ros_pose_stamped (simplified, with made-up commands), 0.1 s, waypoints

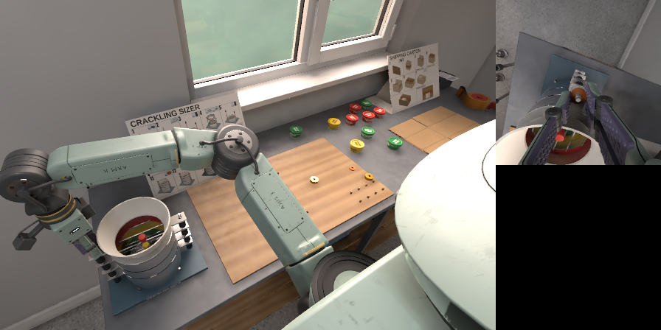R 613 386 189, 0 -1 -100, 94 35 -1, 21. Base. Camera 180 211 736, 64 -35 -69, -48 -88 0
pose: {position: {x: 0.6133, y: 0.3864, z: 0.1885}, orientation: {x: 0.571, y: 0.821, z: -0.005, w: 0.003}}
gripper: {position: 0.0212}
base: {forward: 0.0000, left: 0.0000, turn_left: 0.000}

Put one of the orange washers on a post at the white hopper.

pose: {position: {x: 0.6133, y: 0.3866, z: 0.1884}, orientation: {x: 0.573, y: 0.820, z: 0.001, w: -0.001}}
gripper: {position: 0.0314}
base: {forward: -0.0002, left: -0.0002, turn_left: 0.000}
